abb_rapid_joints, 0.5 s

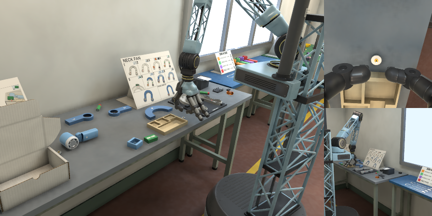R joints -34 45 25 129 -61 19 -83, 322 397 45, -2 -1 -100, -97 -26 2, 20, tips 0 -23 158, 30 121 160, 0 20 160, -30 121 160. Torso joints 587. Base. Camera -644 1282 626, 73 -55 -40, -58 -81 7
MoveAbsJ [-33.9,45.3,25.1,129.1,-60.9,19.4,-83.0], vmax, fine, tool0;
g_MoveTo 19.5;
Set_thumb [0.0,-22.7,157.6];
Set_index [30.3,121.5,159.9];
Set_middle [0.0,20.1,160.0];
Set_ring [-30.3,121.5,159.9];
Set_torso [586.5];
Set_base [0.0,0.0,0.0];

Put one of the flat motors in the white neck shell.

MoveAbsJ [-36.9,47.6,21.6,128.0,-63.8,16.8,-80.0], vmax, fine, tool0;
g_MoveTo 19.4;
Set_thumb [0.0,-22.7,157.0];
Set_index [30.3,125.9,155.5];
Set_middle [0.0,19.7,160.2];
Set_ring [-30.3,125.9,155.5];
